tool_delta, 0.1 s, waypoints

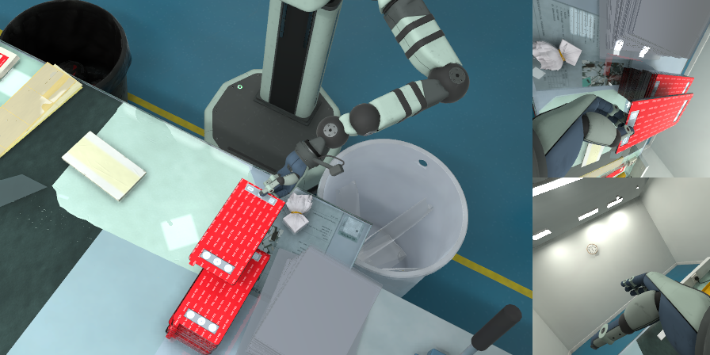R -247 712 851, 25 6 -96, -96 -9 -26, 81, tips 13 -10 103, 18 89 104, 3 90 105, -11 90 102. L 79 1184 570, -83 -12 -54, 6 -99 13, 0, tips 14 -33 104, 20 -44 105, 5 -43 105, -8 -36 47. Camera 1389, 6 89 46, 100 -7 0

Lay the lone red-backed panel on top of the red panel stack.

R500500500500500500500 L535484529504500500500t505462473i494521488m498518488r500500500
